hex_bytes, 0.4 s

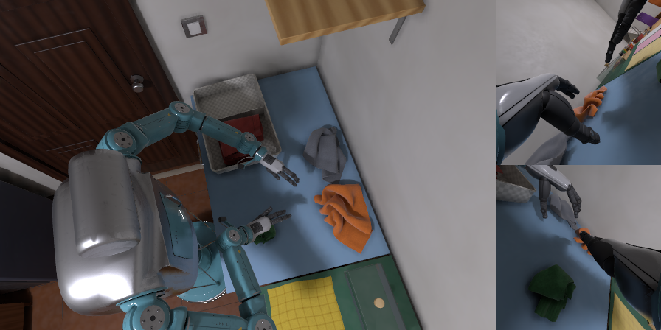R -22 1159 203, 14 99 7, 89 -15 43, 30, tips 56 104 74, 27 144 97, 4 154 102. L 71 1157 393, 52 77 -37, -62 64 46, 90, tips 15 6 124, 21 -99 126, 4 -99 125. Base. Camera 2044, -7 93 37, 100 7 0

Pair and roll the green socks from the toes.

8138E37988A07ED837AF38008008008008008008008008008008008008008008000FF800800800800800800800800800800800800
